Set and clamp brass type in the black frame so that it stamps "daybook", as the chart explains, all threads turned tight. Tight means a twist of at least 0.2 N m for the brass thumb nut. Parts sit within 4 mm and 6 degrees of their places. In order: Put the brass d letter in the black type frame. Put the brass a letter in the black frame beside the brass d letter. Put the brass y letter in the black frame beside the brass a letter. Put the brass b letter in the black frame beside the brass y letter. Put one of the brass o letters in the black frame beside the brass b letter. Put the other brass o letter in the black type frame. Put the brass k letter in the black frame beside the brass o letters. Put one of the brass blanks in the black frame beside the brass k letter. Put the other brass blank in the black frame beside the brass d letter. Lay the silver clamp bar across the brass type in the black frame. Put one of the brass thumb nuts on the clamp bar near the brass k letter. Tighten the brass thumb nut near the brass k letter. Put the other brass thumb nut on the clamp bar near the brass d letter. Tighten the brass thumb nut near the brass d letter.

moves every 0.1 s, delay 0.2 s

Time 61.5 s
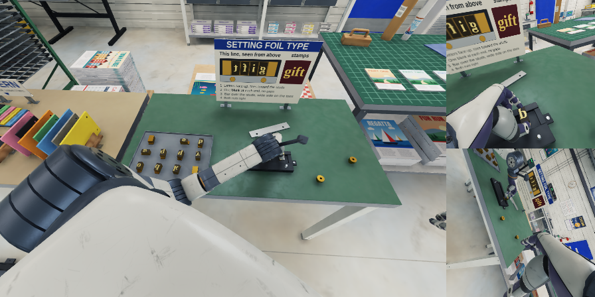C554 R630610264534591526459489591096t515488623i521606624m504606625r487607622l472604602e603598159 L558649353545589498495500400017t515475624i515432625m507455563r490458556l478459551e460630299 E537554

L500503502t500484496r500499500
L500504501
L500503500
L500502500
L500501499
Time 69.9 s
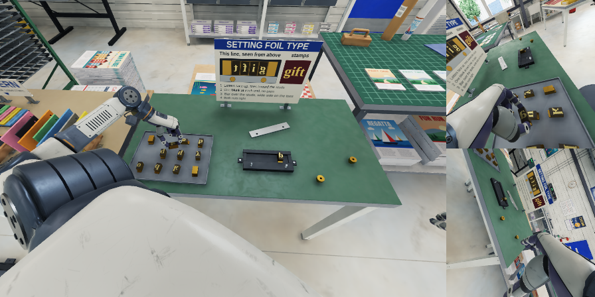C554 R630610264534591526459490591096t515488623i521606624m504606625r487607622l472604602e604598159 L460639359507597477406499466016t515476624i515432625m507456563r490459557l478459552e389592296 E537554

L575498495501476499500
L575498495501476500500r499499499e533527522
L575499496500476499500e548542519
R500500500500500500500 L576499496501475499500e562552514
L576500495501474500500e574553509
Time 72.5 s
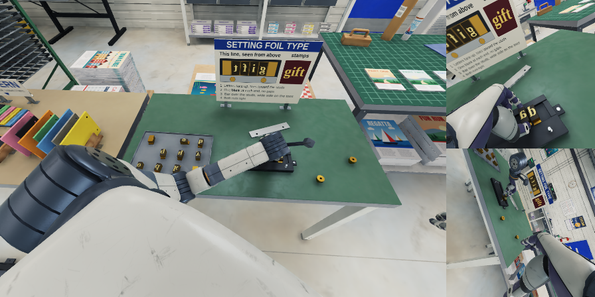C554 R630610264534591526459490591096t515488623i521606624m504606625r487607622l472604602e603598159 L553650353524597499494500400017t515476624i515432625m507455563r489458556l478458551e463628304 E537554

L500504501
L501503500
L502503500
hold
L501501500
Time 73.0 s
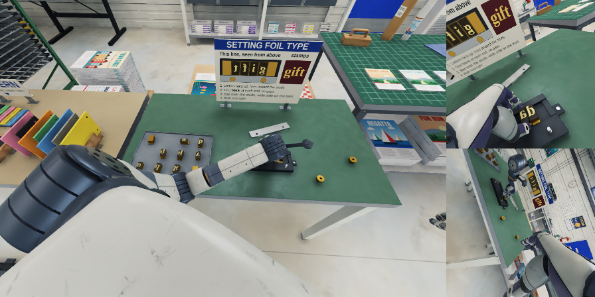C554 R630610264534591526459490591096t515488623i521606624m504606625r487607622l472604602e604598159 L554652354525597499494500400017t515476624i515432625m507455563r489458556l478458551e464628303 E537554

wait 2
Lt500491498i501509498
Lt500501500i500501500
Lt500502500i500498500
Lt500504500i500496500
Lt500507500i500491500m500501503r500501502l500501501
Lt500507500m500501507r501503503l501502505
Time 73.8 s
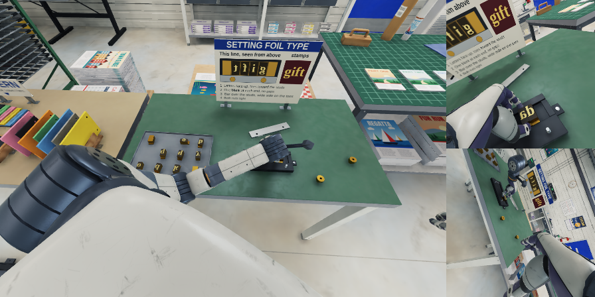C554 R630610264534591526459490591096t515488623i521606624m504606625r487607622l472604602e604598159 L554652354525597499494500400022t515479624i515429625m507455563r489458556l478458551e464628303 E537554

Lt500504500i500495500m500502507r500502506l500501503
Li500499500m499501507r500501504l501502505
L500496499t500499500m499500505l501501504
L499489499r500500502
L495480500500502500500r500500502
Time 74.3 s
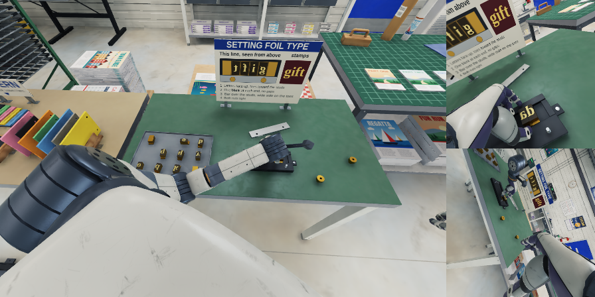C554 R630610264534591526459490591096t515488623i521606624m504606625r487607622l472604602e604598159 L554652354525597499494500400029t515484624i515423626m506457572r490460562l478461557e464628303 E537554

L488474501501505500500m500500501r500500502l500500502
L479475502504513499500r500500502
L471482501508522498500r500500502e448492514
L465489501511530498500r500500502e430485517
L462493501513535499500
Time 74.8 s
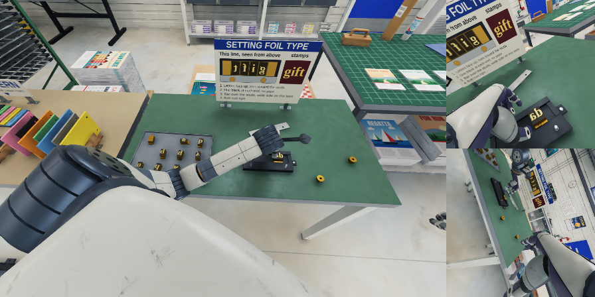C554 R630610264534591526459490591096t515488623i521606624m504606625r487607622l472604602e603598159 L547642354525597500478506403029t515484624i515423626m506457574r490460565l478461560e453626307 E537554

L461495500514537501500
L461496500515539502500
L461498500515539504500
L461499500515538505500
L461500500514538506500
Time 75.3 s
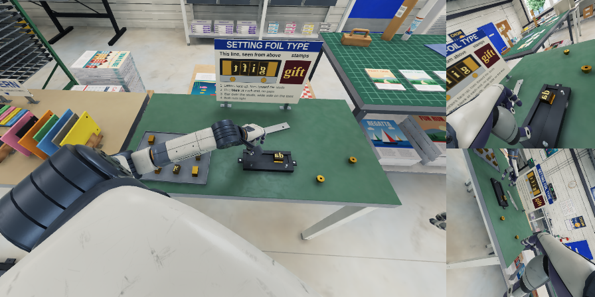C554 R630610264534591526459490591096t515488623i521606624m504606625r487607622l472604602e604598159 L529639354525597508426524437029t515484624i515423626m506457574r490460566l478461560e418608317 E537554

L461500500513537507500
L463500502512536508500
L466500502510532509500
L468500503509530509500
L468501502508531509500
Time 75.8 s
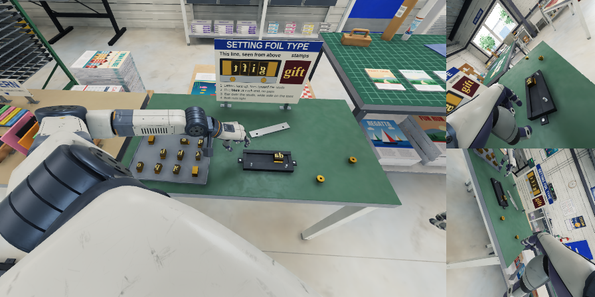C554 R630610264534591526459490591096t515488623i521606624m504606625r487607622l472604602e604598159 L510639354519597516402520495029t515484624i515423626m506457574r490460566l478461560e401576327 E537554

L467502502507534510500
L467502502506536511500
L467501501505538511500
L467502502503539511500
L467502502501540512500
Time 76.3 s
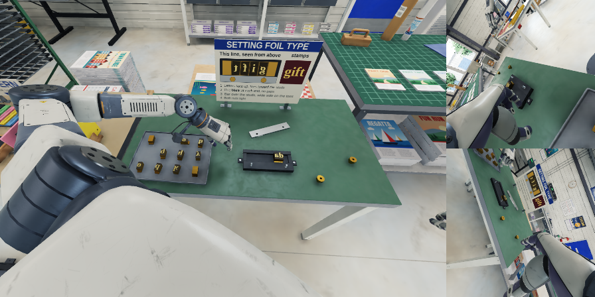C554 R630610264534591526459490591096t515488623i521606624m504606625r487607622l472604602e604598159 L493639355512597519417500556029t515484624i515423626m506457574r490460566l478461560e399568328 E537554

L469504502499539512500e515509511
L472504502497538511500e517512511
L476505503496535509500
L479505503495531508500
L483506502495527507500
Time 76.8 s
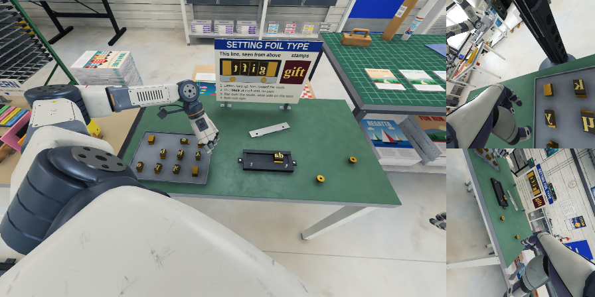C554 R630610264534591526459490591096t515488623i521606624m504606625r487607622l472604602e604598159 L480641355507599511461492592029t515484624i515423626m506457574r490460566l478461560e405573332 E537554

L487507501494523506500e518509510
L490509502495519505500
L493510502496515504500
L495511501497510502500
L498511500498505501500
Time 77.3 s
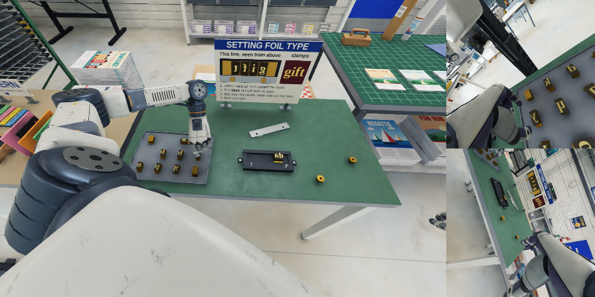C554 R630610264534591526459490591096t515488623i521606624m504606625r487607622l472604602e603598159 L473645356501600501499499600029t515484624i515423626m506457574r490460566l478461560e412577336 E537554

L499508500
hold
L500501500
hold
hold
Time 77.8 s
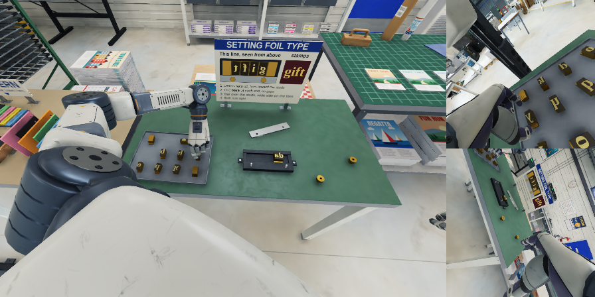C554 R630610264534591526459490591096t515488623i521606624m504606625r487607622l472604602e604598159 L473648356500600500502500600029t515484624i515423626m506457574r490460566l478461560e414579336 E537554

L500508500501501500500
L499516500
L500519499
L500514500
L500509500500501500500
L500505500
hold
